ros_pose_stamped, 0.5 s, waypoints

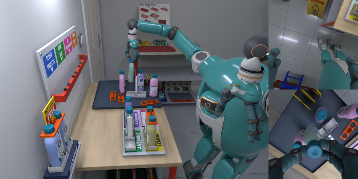R 365 -560 261, 3 -1 -100, -49 87 -3, 20, tips 0 -18 144, 12 19 146, -12 19 146. L 270 255 316, 0 0 -100, 0 -100 0, 126, tips 0 75 145, 12 -74 147, -12 -74 147. Base. Camera 714 594 676, -27 -84 -47, -95 30 0
right_pose: {position: {x: 0.3646, y: -0.5595, z: 0.2607}, orientation: {x: -0.253, y: 0.967, z: -0.011, w: 0.013}}
right_gripper: {position: 0.0198}
right_thumb: {thumb_x: 0.0000, thumb_y: -0.0183, thumb_z: 0.1436}
right_index: {index_x: 0.0115, index_y: 0.0186, index_z: 0.1458}
right_middle: {middle_x: -0.0115, middle_y: 0.0187, middle_z: 0.1459}
left_pose: {position: {x: 0.2703, y: 0.2546, z: 0.3162}, orientation: {x: 1.000, y: 0.001, z: 0.000, w: 0.000}}
left_gripper: {position: 0.1261}
left_thumb: {thumb_x: 0.0000, thumb_y: 0.0751, thumb_z: 0.1454}
left_index: {index_x: 0.0115, index_y: -0.0741, index_z: 0.1465}
left_middle: {middle_x: -0.0115, middle_y: -0.0741, middle_z: 0.1465}
base: {forward: 0.0000, left: 0.0000, turn_left: 0.000}

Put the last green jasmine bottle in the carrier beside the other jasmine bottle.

right_pose: {position: {x: 0.3917, y: -0.3923, z: 0.3469}, orientation: {x: -0.249, y: 0.963, z: -0.007, w: 0.100}}
right_gripper: {position: 0.0053}
right_thumb: {thumb_x: 0.0000, thumb_y: 0.0063, thumb_z: 0.1319}
right_index: {index_x: 0.0115, index_y: -0.0023, index_z: 0.1376}
right_middle: {middle_x: -0.0115, middle_y: -0.0014, middle_z: 0.1373}
left_pose: {position: {x: 0.2704, y: 0.2549, z: 0.3160}, orientation: {x: 1.000, y: 0.001, z: 0.000, w: 0.001}}
base: {forward: 0.0000, left: -0.0001, turn_left: 0.000}
